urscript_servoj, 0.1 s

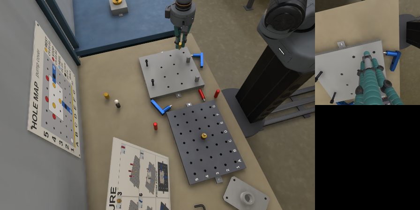R joints -23 62 34 114 -10 35 12, 471 -159 941, 0 -1 -100, -87 -50 0, 18. Torso joints 823. Base. Camera 731 486 1606, -9 -47 -88, -96 26 -4
servoj([-0.3942, 1.0798, 0.6013, 1.9968, -0.1674, 0.6190, 0.2140])
rq_move(219)
set_torso([0.823])
set_base([0.000, 0.000, 0.0000])

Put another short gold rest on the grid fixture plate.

servoj([-0.4874, 1.0495, 0.5572, 2.0291, -0.1729, 0.6400, 0.3322])
rq_move(254)
set_base([0.000, 0.000, -0.0001])
